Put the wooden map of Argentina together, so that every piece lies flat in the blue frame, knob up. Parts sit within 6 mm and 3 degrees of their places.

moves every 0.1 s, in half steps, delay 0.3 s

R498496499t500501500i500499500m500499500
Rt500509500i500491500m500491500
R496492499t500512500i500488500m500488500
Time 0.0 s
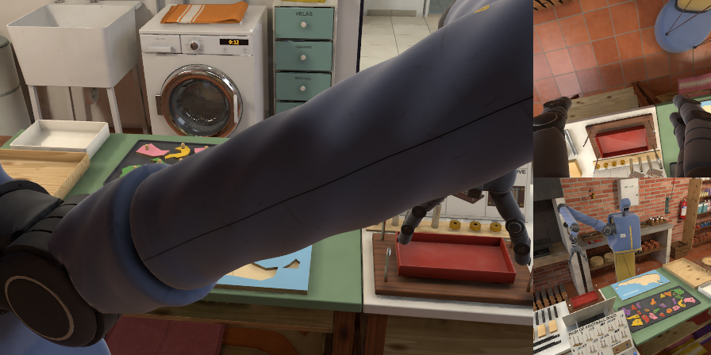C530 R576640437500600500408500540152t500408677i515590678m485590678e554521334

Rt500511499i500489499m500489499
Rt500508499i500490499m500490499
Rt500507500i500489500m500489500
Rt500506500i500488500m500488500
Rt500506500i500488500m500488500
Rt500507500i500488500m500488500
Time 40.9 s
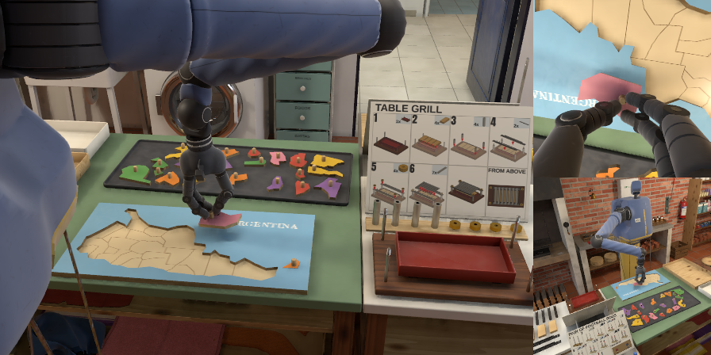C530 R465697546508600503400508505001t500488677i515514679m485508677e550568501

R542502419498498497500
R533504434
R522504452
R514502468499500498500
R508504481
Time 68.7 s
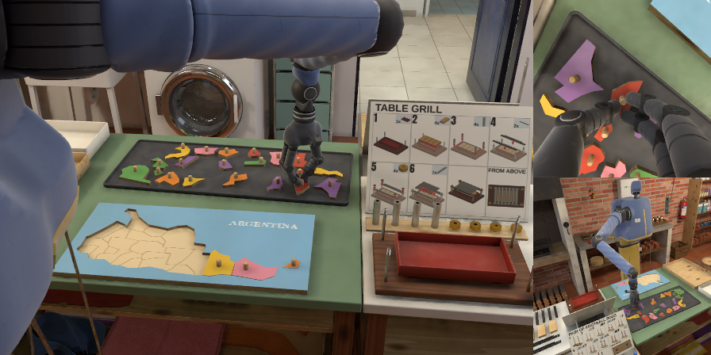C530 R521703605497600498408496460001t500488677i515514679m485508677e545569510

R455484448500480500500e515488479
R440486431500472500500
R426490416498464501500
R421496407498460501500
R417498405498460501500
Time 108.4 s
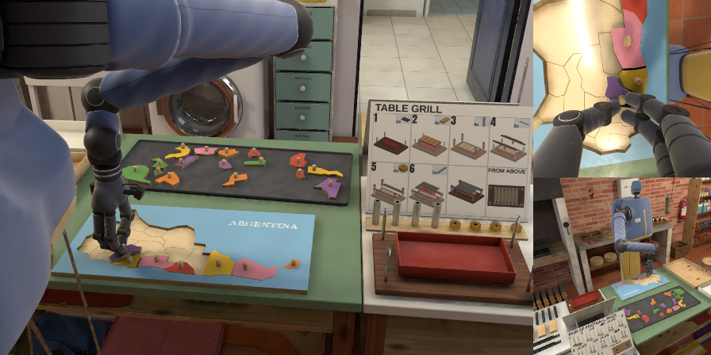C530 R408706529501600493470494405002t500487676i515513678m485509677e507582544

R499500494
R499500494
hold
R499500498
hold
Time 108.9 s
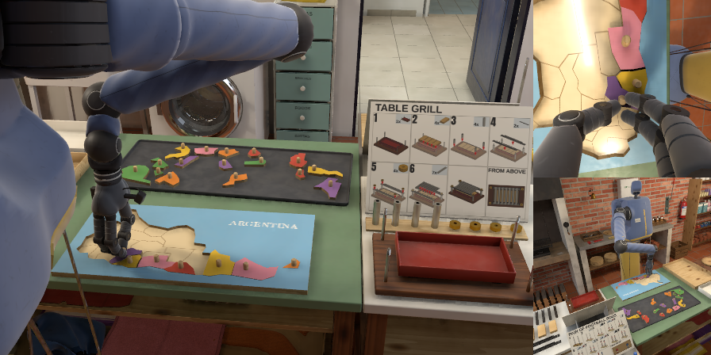C530 R408707528501600494470494405002t500487676i515513678m485509677e507583544

hold
Rt500502499i500496499
Rt500501500i500499500
Rt500499500i500501500m500501500
Rt500498500i500502500m500503500
Rt500496500i500503500m500504500
Rt500496500i500504500m500504500
Rt500496500i500502500m500503500
Rt500497500
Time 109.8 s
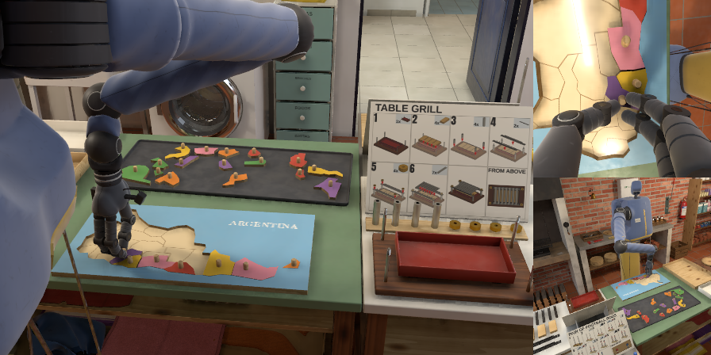C530 R408707528501600494470494405006t500485676i515516679m485511677e507583543

hold
R498486497t500498500
R498474497
R500468500t500500501m500502500
R504468507m500503501e512472500
R512470521500506500500
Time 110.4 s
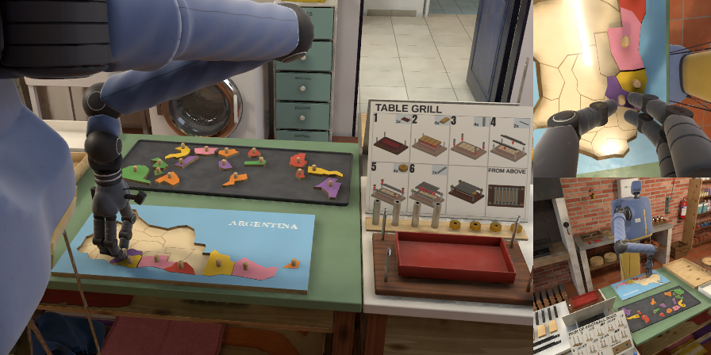C530 R408706528501600494470494405013t500481676i515518679m485514677e508582544

R523474535500516500500
R541478557499528498500
R557484575499536498500m500501500
R570490593502544499500e560470457
R576494604502550499500e556474457
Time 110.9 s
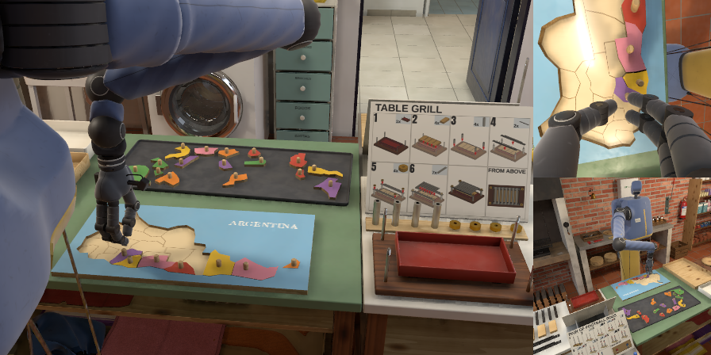C530 R412698534500600494462494408014t500481677i515518679m485517678e514574541

R578496607502552499500e549478461
R579498604502552499500
R580496606502552499500
R578496607502550499500
R579496604503550498500
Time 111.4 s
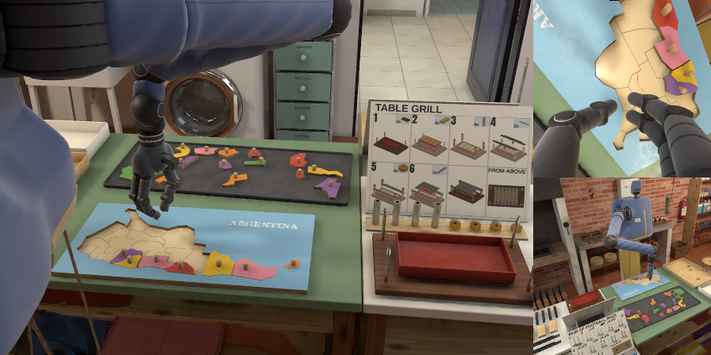C530 R432697561498600494426495433014t500481677i515518679m485517678e527568531

R580496606503552498500e508494493
R580496606503552498500e502494499
R579496609503552498500e494502506
R577498605503552498500e487508513
R577496605503552498500
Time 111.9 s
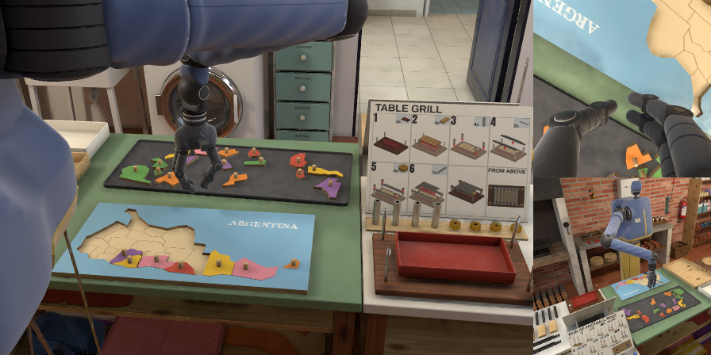C530 R455697590496600496403495475014t500481677i515518679m485517678e531566528

R579496604503550498500
R575498602503550498500
R571502595502548496500
R563508586502542496500
R551512570505534497500e456520536
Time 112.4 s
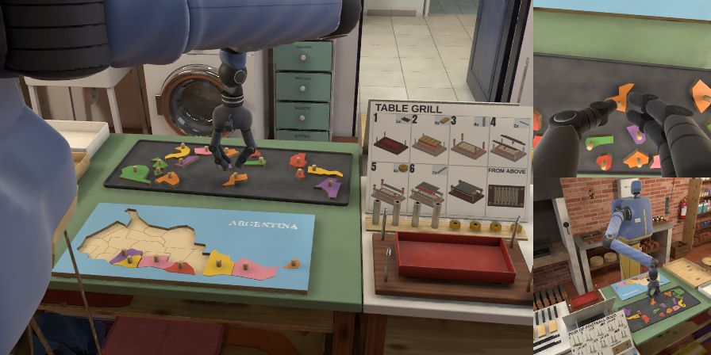C530 R477697619495600498403496523014t500481677i515518679m485517678e526569532

R538514556505528497500e459516529
R526512540503520498500
R517512525502512496500
R507506512502506496500
R500502504
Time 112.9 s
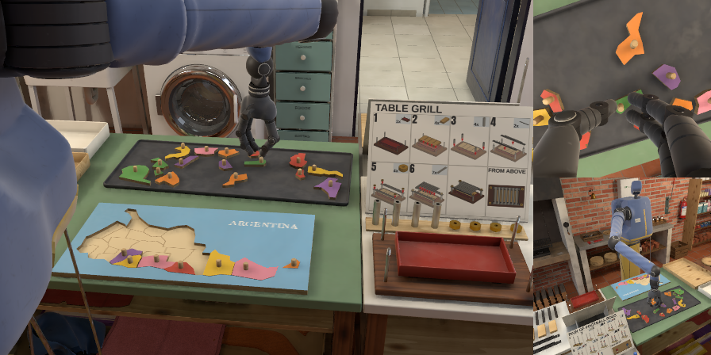C530 R492700640496600501416496555014t500481677i515518679m485517678e515572540

hold
R498498497500500500500
hold
hold
R496510498502500499500
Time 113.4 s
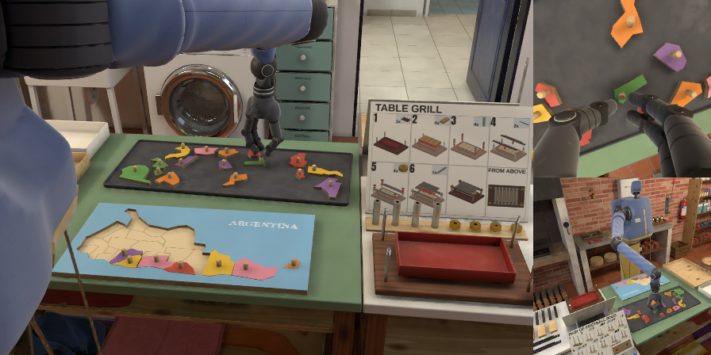C530 R494702643498600502419497558014t500481677i515518679m485517678e514573542

R496520498
R496522498
R497518499
R497508499
hold
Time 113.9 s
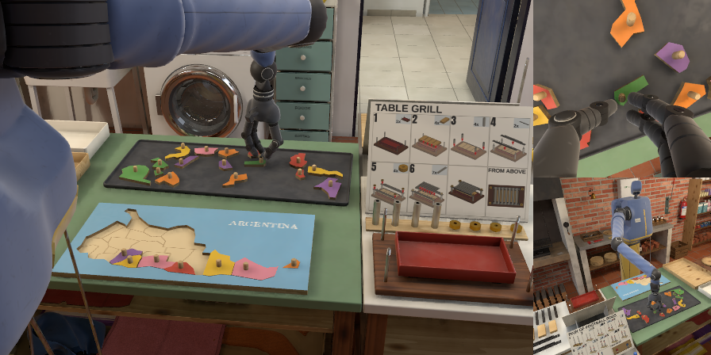C530 R494705643498600502419497558014t500481677i515518679m485517678e512576542

hold
Rt500506499i500494499m500495500
hold
Rt500506500i500494500m500495500
Rt500499500i500500501m500495500
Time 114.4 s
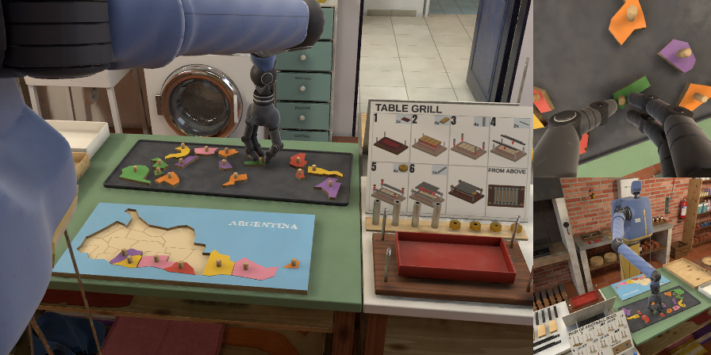C530 R494707643498600502419497558014t500481677i515518679m485517678e512577542

Rt500499500i500501500m500495500
Ri500500499m500495500
Rt500503499i500496498m500500499
Rt500506498i500494498m500500499
Rm500500499
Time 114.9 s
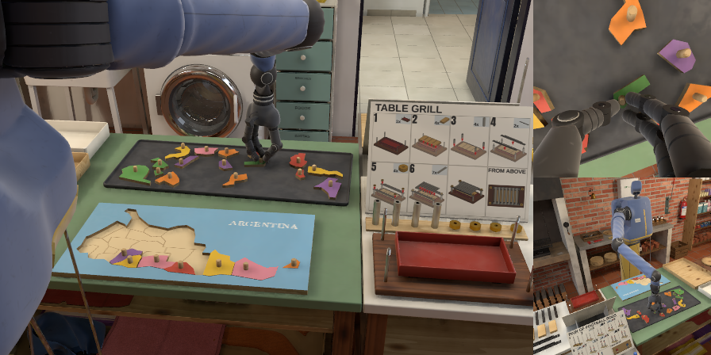C530 R494707643498600502419497558005t500484677i515514679m485510678e512577542

Rt500504499
hold
hold
hold
hold
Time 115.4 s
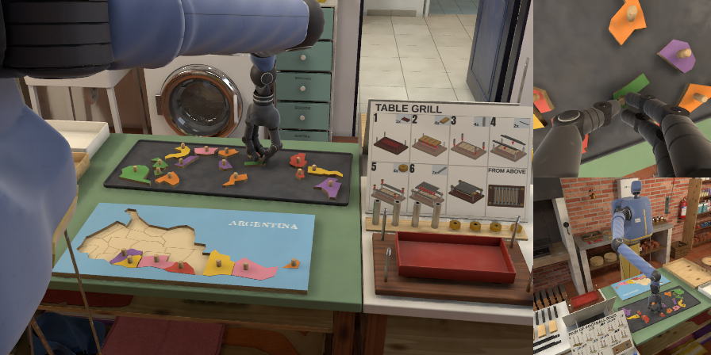C530 R494707643498600502419497558002t500486676i515513678m485509677e512577542

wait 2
R498482497
R498468497
R497460495
R494460490
R485466479500490500500
R477476465500476500500
R466482448500462500500
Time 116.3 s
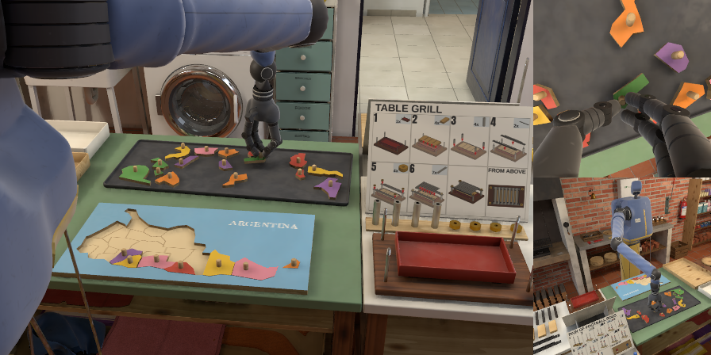C530 R494701643498600503419497558002t500486676i515514678m485509677e515573540

R456486431498448501500e531480477
R446490414498438501500e535478472
R439494402498430501500e535482469
R438498400498426501500e528488476
R437498403498426501500e523488479
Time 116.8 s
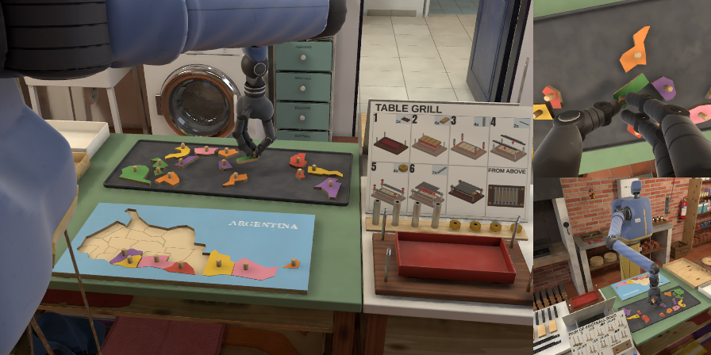C530 R485697630497600502404497529002t500486676i515514678m485509677e525567533

R436500401498426501500e517490485
R438498400498426501500e515488486
R438496400498426501500e509490492
R438498400497426499500
R436498401497426499500
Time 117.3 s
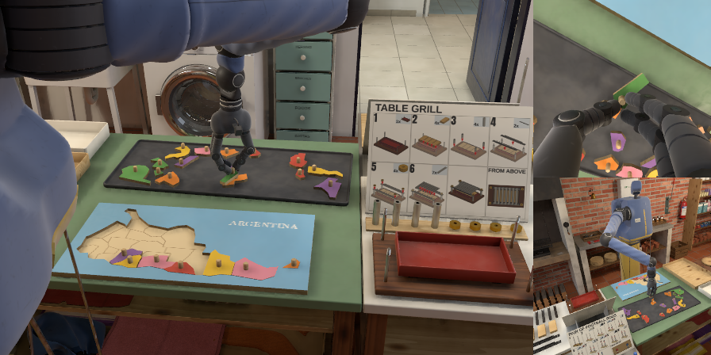C530 R469697603497600500408497461002t500487676i515514678m485509677e533562526

R436498401498428501500
R436498401498428501500e498496504
R438500400498426501500e490496511
R437498403497426499500e485496518
R437498403497428499500
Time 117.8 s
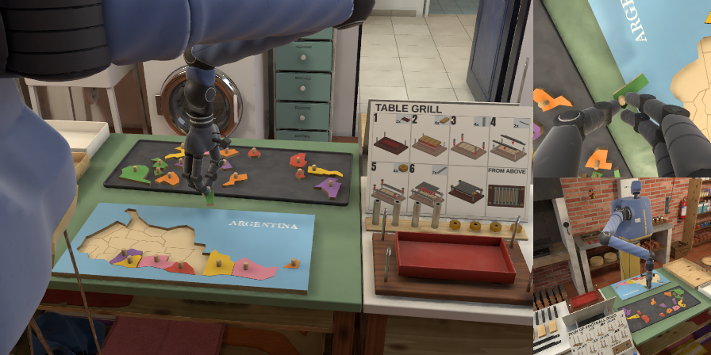C530 R452697576499600498454497411002t500487676i515514678m485509677e533561526

R435498399497428499500
R439498402498428501500
R443502408498434501500e470508527
R448504417498440501500e464512529
R456504431499450498500
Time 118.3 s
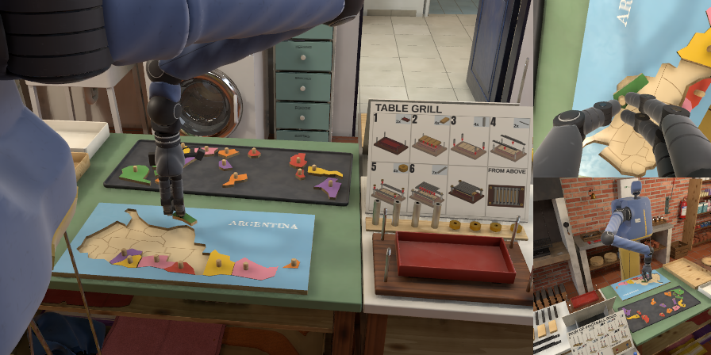C530 R436697550501600497521497402002t500487676i515514678m485509677e527562532

R465506446500462500500
R475504462498474501500
R484504473498482501500
R491502485500490500500
R495500491500496500500
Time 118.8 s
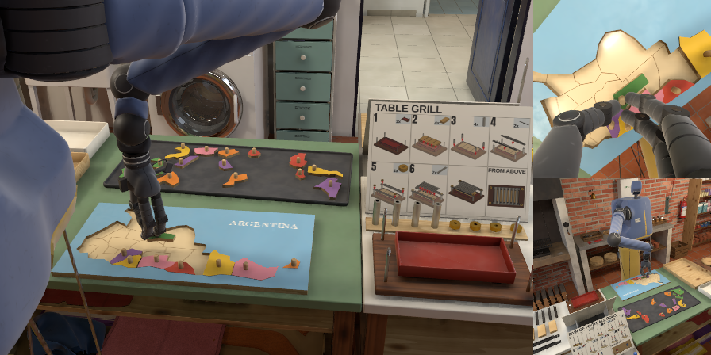C530 R424698531503600497564496423002t500487676i515514678m485509677e518565540

hold
R496498498
hold
hold
hold
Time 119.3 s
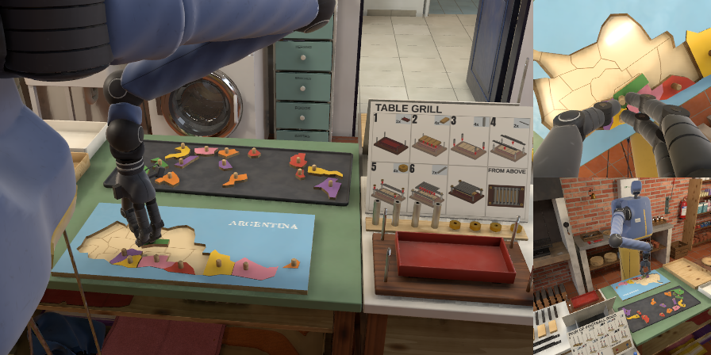C530 R423699528503600497569496428002t500487676i515514678m485509677e517566540

hold
R499498498
hold
hold
R497498499
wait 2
R497510499500504496500
R498522501500508493500
R498526501500506496500
R499522498
R498516497
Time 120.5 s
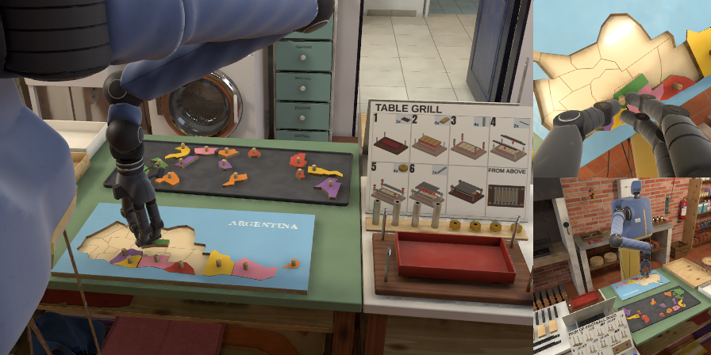C530 R423701529504600497567495426002t500487676i515514678m485509677e514568542

R496510498
R495504496
R494500494
R494500494
hold
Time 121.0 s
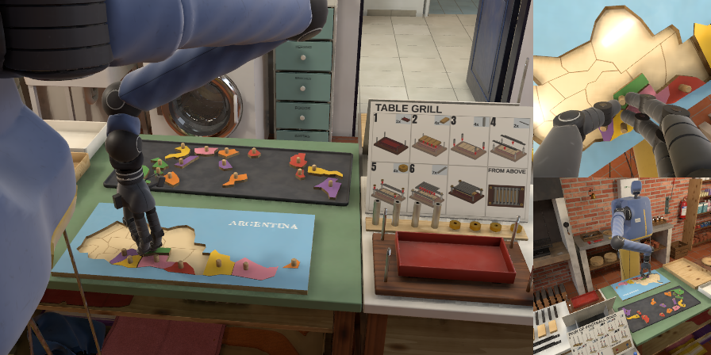C530 R423707529505600496566494425002t500487676i515514678m485509677e513572542

R498500497
hold
hold
R497500499t500502499i500496499
Rt500501500i500499500e500496500
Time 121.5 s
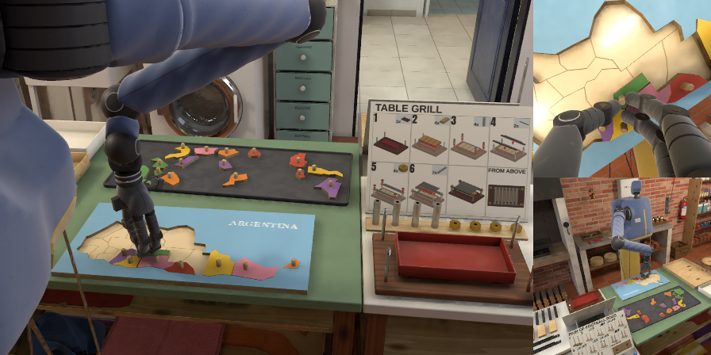C530 R422707528505600497566494425002t500487676i515514678m485509677e513572542

Rt500499500i500501500m500501500
Rt500497500i500502500m500503500
Rt500495500i500503499m500504500
Rt500494500i500504499m500505500
Rt500492501i500505500m500507501
Rt500493501i500502500m500507501
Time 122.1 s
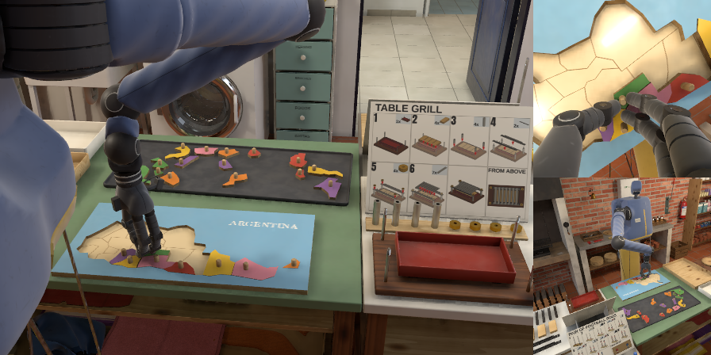C530 R422707528505600497566494425004t500486676i515516679m485510677e513572543

R499496498t500493501
R499486498
R501476497t500496501
R500468500t500502500
R501466506t500504500i500498500m500499500
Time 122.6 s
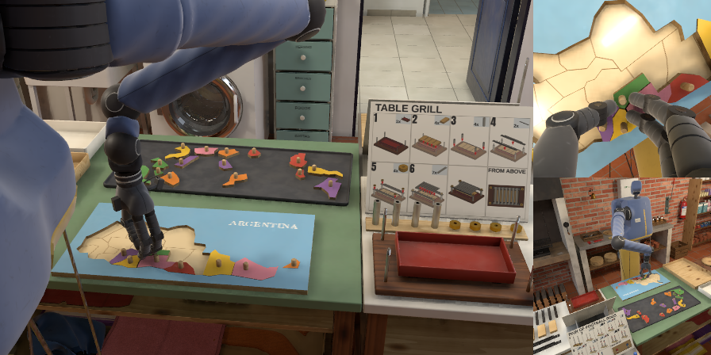C530 R422707528505600497566494425019t500477676i515520678m485518678e513571542

R507470519t500501500i500499500
R515474533499498498500t500503499i500497499m500497499
R529480552500496500500t500502500i500499500m500499500
R541484573500496500500t500503499i500498499m500499499e540466474
R550488591500494500500t500503499i500498499m500498499e540464474
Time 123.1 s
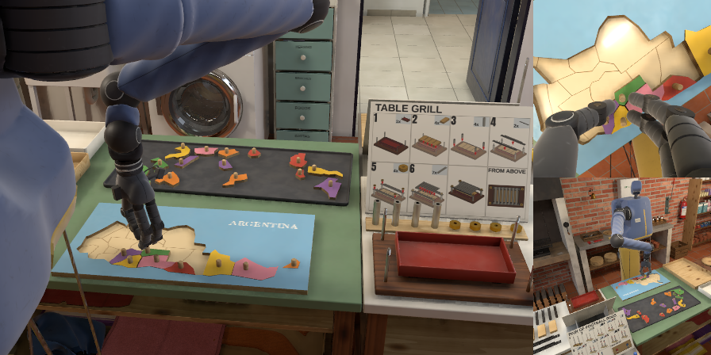C530 R424699531505600497566494425017t500478677i515518678m485518678e516565542

R552494599501494502500t500499500i500501500m500501500e533474473
R556496602501494502500t500501500i500499500m500499500e531480474
R557496603501494502500t500502500i500499500m500499500e523486479
R558496605503494501500e515488486
R557496603503494501500m500499500e509488492
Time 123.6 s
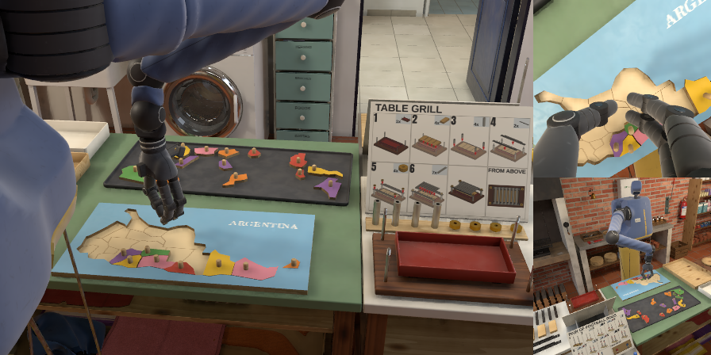C530 R437697554505600496570494429013t500481676i515517677m485517677e524557535

R556496602503494501500t500498501i500502501m500502501e502490499
R557496603503494501500
R555498600502494499500
R555496600503494501500
R551500593503494501500
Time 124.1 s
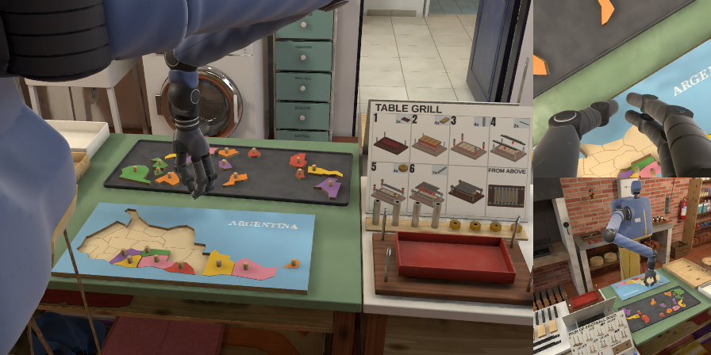C530 R453697583504600497574495433011t500482676i515516678m485516677e526553534

R547508582503494501500e477506521
R537512569e474510523
R528512555502498499500e475510520
R520512537502498499500e482516513
R511512522e486518511
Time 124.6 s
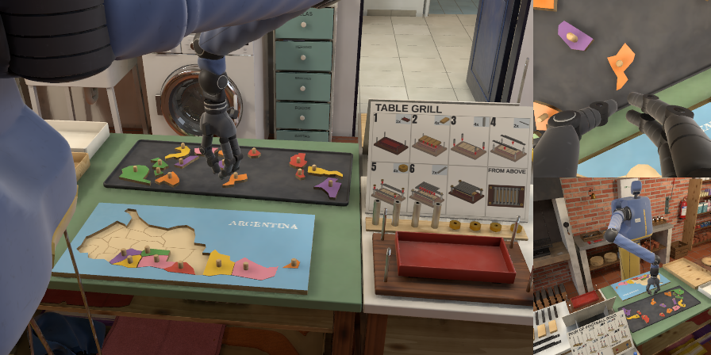C530 R468699608503600497578496437014t500481676i515517678m485517678e521554539

R506508510e491514505
R503500505e493504504
Re497506502
hold
R498498497
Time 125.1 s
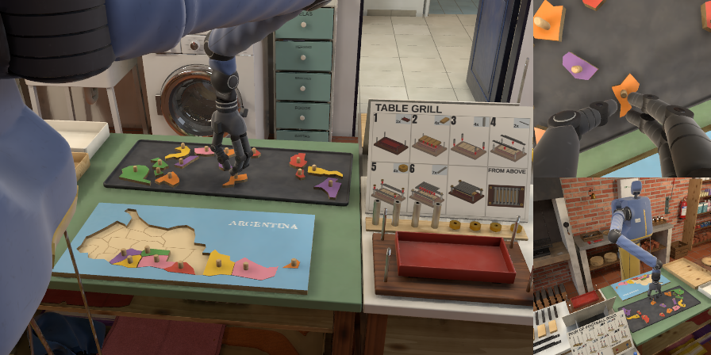C530 R472702616503600497578496438014t500481676i515517678m485517678e518555541

hold
R499500498
R501508497
R502518496499500498500
R502522496
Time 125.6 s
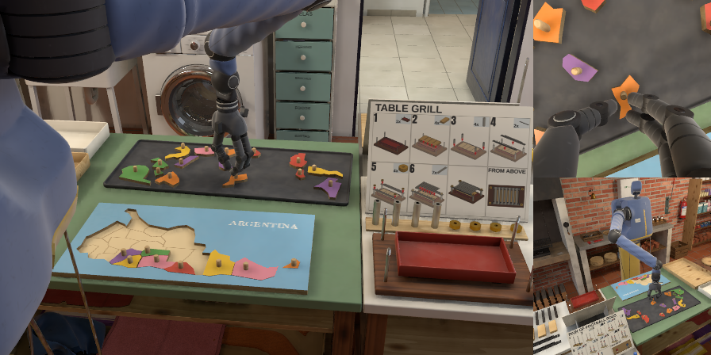C530 R472702616503600498578496438014t500481676i515517678m485517678e518556541

R498518497
R498510497
hold
hold
Rt500504500i500496500m500496500
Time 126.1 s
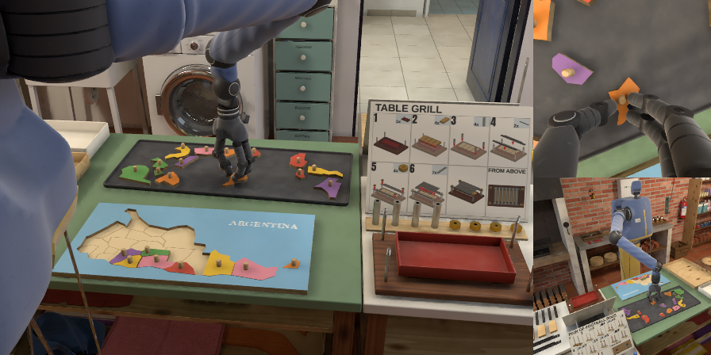C530 R473707616503600497578495438014t500481676i515517678m485517678e517559542

Rt500505500i500495500
Ri500495500m500495500
Rt500502500i500498500m500495500
Rt500499500i500500499m500495500
Rm500495500
Rt500502500i500498500m500500499
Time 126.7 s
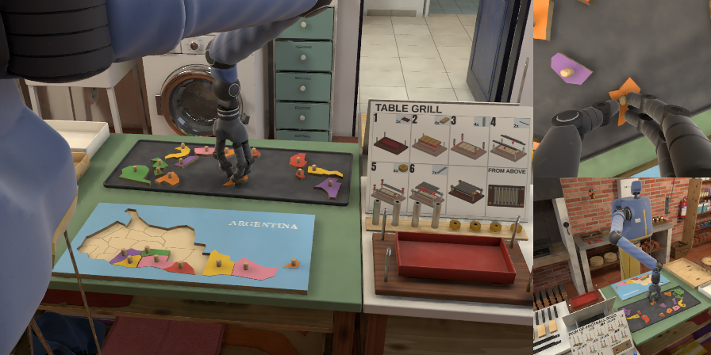C530 R473707616503600497578495438006t500485677i515514678m485513678e517559542

Rt500505498i500496499m500499499
hold
Ri500496499
Rt500503499i500496499
hold
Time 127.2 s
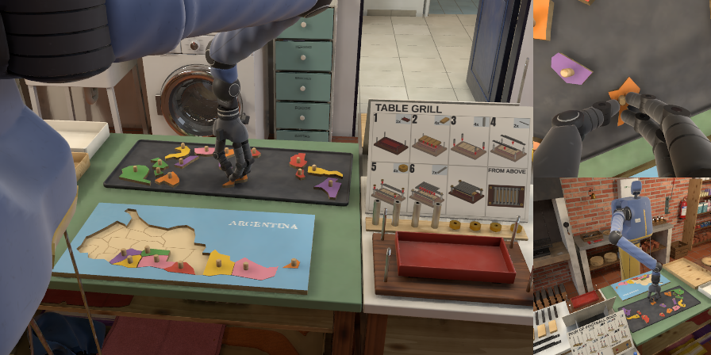C530 R473707616503600497578495438003t500486676i515514678m485509677e517559542

hold
R497482499
R496468498
R497460495
R494460490
R489466486500510500500
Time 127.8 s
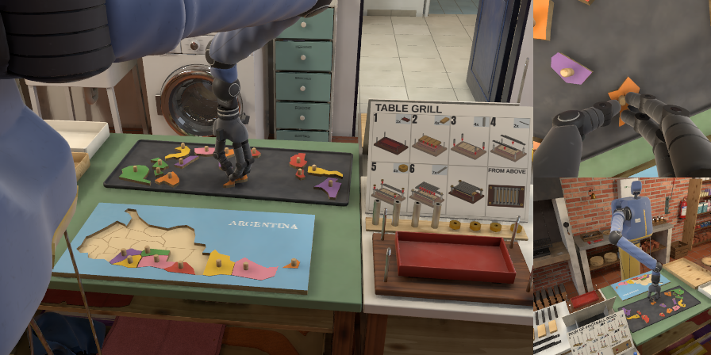C530 R473705616503600497578496438002t500486676i515514678m485509677e518557541

R480476479500524500500
R471484466500540500500
R462488453499552498500e512514488
R456492442499562498500e512518488
R451496438498570501500e512522488
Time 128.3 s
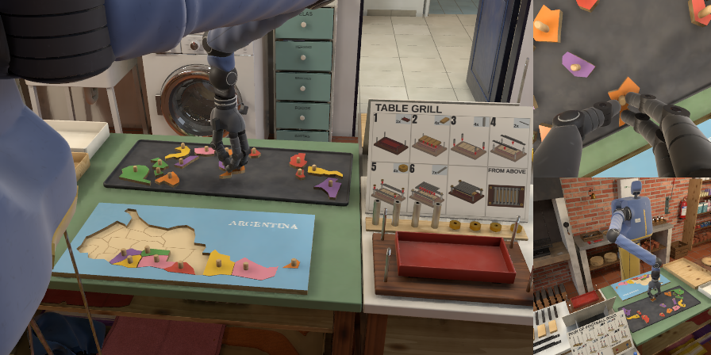C530 R470698612503600497570496429002t500486676i515514678m485509677e521555538

R449498438498574501500
R450498437498574501500
R449498435498574501500
R449498438500572500500
R448498436499574498500e507526489
